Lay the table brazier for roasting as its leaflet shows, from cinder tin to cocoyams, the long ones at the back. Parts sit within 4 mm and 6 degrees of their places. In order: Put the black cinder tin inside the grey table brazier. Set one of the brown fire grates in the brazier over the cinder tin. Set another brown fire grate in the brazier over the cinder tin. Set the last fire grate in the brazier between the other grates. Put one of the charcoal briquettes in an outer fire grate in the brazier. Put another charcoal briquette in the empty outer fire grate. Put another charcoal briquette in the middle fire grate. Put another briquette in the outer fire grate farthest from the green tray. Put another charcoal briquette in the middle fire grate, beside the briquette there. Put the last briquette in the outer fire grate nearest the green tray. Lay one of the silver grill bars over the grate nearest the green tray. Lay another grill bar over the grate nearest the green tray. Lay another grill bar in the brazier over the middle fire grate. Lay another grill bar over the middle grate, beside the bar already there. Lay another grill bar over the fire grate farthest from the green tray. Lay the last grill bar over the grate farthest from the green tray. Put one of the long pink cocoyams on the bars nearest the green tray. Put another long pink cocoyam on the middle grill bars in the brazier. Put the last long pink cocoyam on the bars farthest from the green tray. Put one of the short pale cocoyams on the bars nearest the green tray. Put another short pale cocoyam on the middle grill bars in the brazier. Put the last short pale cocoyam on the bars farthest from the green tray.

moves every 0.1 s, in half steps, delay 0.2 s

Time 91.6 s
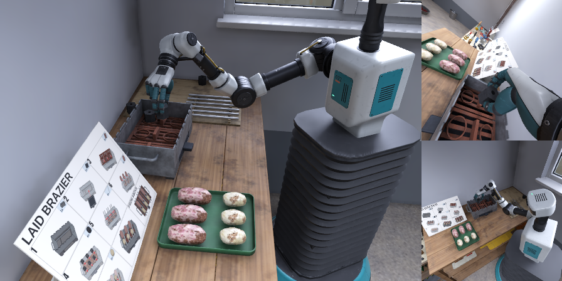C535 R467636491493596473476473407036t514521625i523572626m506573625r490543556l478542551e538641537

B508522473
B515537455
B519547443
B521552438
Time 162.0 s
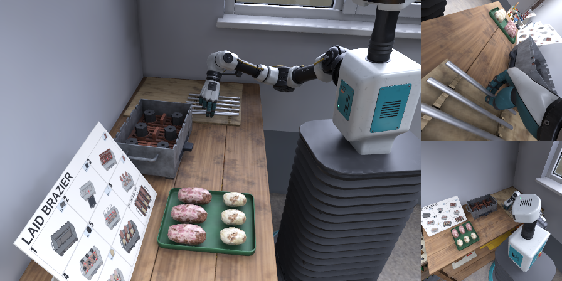C535 R508677562486599501489499401007t515536625i523557626m507558625r491540560l479540554e589649589

R449390456486510503500
R446396448486508503500r499501499l500501499
R444410432486502503500
R444424419486498503500
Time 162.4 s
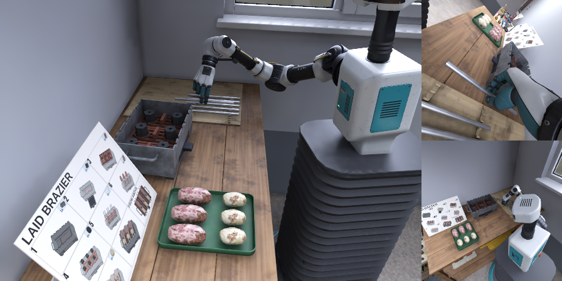C535 R499657555485599494482492402007t515536625i523557626m507558625r491541557l479541552e576647582

R444444404488494503500r500501499l500500499
R445462395490494502500
R446478389490496502500
R445486387492496503500
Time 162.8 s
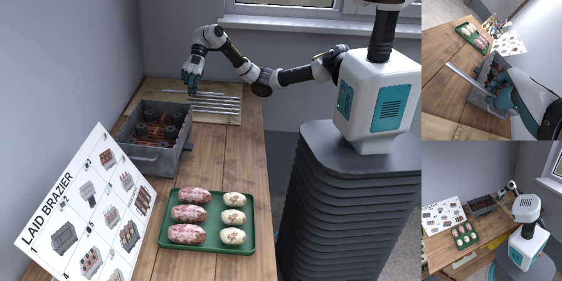C535 R488645540484598486484483403007t515536625i523557626m507558625r490542556l478542551e559646563

R445492387493498501500
R445496385495498502500
R446500387495500502500
R446504387495500502500
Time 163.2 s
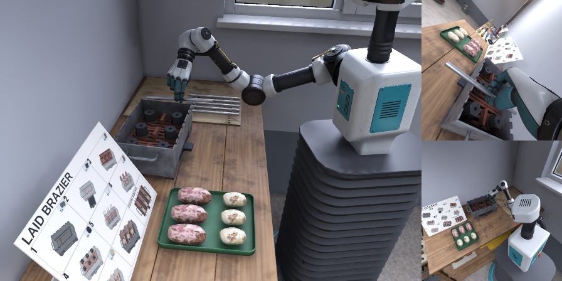C535 R475643516484597479486477404007t515536625i523557626m507558625r490542556l478541551e549644542

R446506387495500502500
R445510387495500502500
R446512387494502504500
R448516393
